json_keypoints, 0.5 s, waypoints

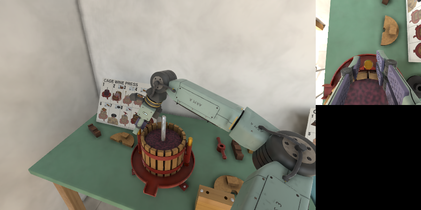R 690 254 214, 0 44 -90, 100 -1 0, 32. Base. Camera 242 27 615, 82 26 -51, 30 -95 0
{"arm": {"points": [689.7, 201.2, 322.0, 664.1, 253.7, 214.0, 716.3, 253.5, 214.1]}, "base": [0.0, 0.0, 0.000]}

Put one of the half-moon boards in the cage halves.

{"arm": {"points": [680.6, 182.1, 389.3, 654.7, 230.9, 279.6, 706.9, 230.6, 279.6]}}
